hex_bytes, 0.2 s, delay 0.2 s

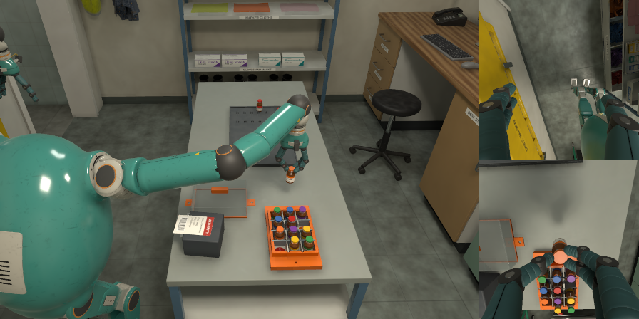R 173 772 972, -1 100 1, 100 1 4, 14, tips 0 -16 145, 12 15 146, -12 14 146. L -840 646 1251, 0 100 0, 97 0 -24, 126, tips 0 75 145, 12 -74 147, -12 -74 147. Base. Camera 1772, 0 61 80, 100 0 0

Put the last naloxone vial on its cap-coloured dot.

6067F68017F980F64BFFF80082F7F28007E57FE8007E57F2800800800800800800000800800800800800800800800800800800800
